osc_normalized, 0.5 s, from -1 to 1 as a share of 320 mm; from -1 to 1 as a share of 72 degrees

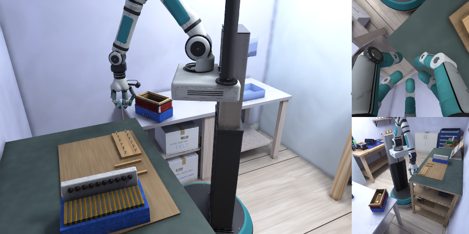R 454 -17 954, 0 -1 -100, 91 42 -1, 38, tips 0 -35 147, 23 -8 147, 14 18 147, -15 20 147, -22 -7 147. Base. Camera 36 1231 1510, 10 -89 -44, -99 -10 -1

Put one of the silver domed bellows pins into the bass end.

[-0.087, 0.296, -0.056, -0.005, 0.002, 0.549, 0.79, 0.000, 0.026, -0.002, -0.019, 0.007, -0.005, -0.008, -0.009, -0.005, 0.010, -0.017, -0.005, 0.009, 0.006, -0.005, 0.000, 0.000, 0.000]
